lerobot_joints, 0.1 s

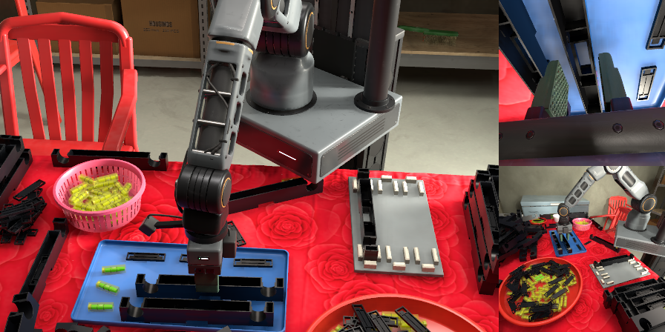R joints -26 48 92 0 40 76, 508 223 51, 0 0 -100, -77 -64 0, 35. Torso joints 478. Base. Camera 1058 826 866, -60 -55 -58, -68 73 0
{"j1.pos": -26.5, "j2.pos": 48.1, "j3.pos": 92.1, "j4.pos": 0.1, "j5.pos": 39.5, "j6.pos": 76.3, "grip.pos": 37, "t1.pos": 478.3, "forward.pos": 0.0, "left.pos": 0.0, "turn_left.pos": 0.0}

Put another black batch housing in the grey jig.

{"j1.pos": -26.5, "j2.pos": 50.0, "j3.pos": 91.7, "j4.pos": 0.0, "j5.pos": 37.9, "j6.pos": 76.3, "grip.pos": 37, "t1.pos": 478.3, "forward.pos": 0.0, "left.pos": 0.0, "turn_left.pos": 0.0}
